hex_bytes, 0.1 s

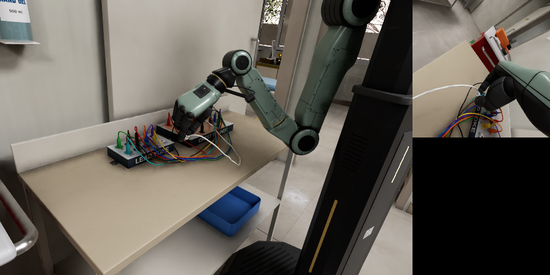R -37 294 683, -30 94 18, -65 -6 -76, 0, tips 18 42 149, 22 68 151, 8 54 78, -13 51 69. Base. Camera 424, 4 40 92, 100 -9 0

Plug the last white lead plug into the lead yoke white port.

78B7C280186488495BFFF7FF8137FA8007F17F9800800800800800800800800800
